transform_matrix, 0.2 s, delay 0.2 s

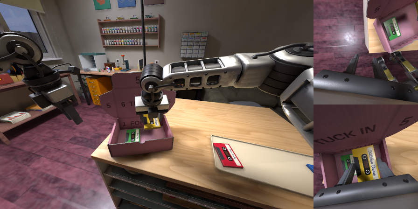R 490 -42 905, 40 0 -92, 1 -100 0, 63. L 457 222 960, 13 -11 -99, -63 -77 0, 40. Base. Camera 130 -13 1168, 87 -13 -48, -15 -99 0
right matrix: 0.916 0.010 0.402 0.490 0.011 -1.000 0.001 -0.042 0.402 0.003 -0.916 0.905; gripper: 0.063
left matrix: 0.762 -0.634 0.130 0.457 -0.624 -0.773 -0.110 0.222 0.170 0.003 -0.985 0.960; gripper: 0.040
base: 0.000 0.000 0.000

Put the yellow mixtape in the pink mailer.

right matrix: 0.913 0.012 0.408 0.491 0.011 -1.000 0.004 -0.043 0.408 0.000 -0.913 0.869; gripper: 0.060
left matrix: 0.762 -0.634 0.130 0.457 -0.624 -0.773 -0.110 0.221 0.171 0.003 -0.985 0.960
